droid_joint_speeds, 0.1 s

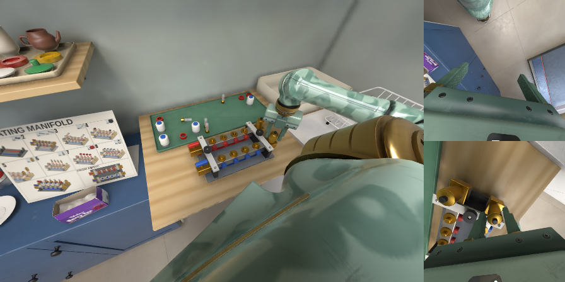R joints 124 119 -121 130 117 -119 -57, 229 -484 995, -2 0 -100, -93 -36 2, 37. L joints 88 119 -69 137 -118 121 -173, 204 463 1123, 1 1 -100, -50 87 0, 110. Torso joints 379. Base. Head -42 50. Camera 109 -51 1411, 48 -43 -77, -67 -74 0

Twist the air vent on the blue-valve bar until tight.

[0.39, 0.11, -0.20, 0.00, 0.17, -0.43, -1.95, 0.67, 0.00, 0.01, -0.01, 0.00, 0.00, -0.01, 0.00, 0.00, 0.002, 0.000, 0.000, 0.00, 0.00, 0.00]
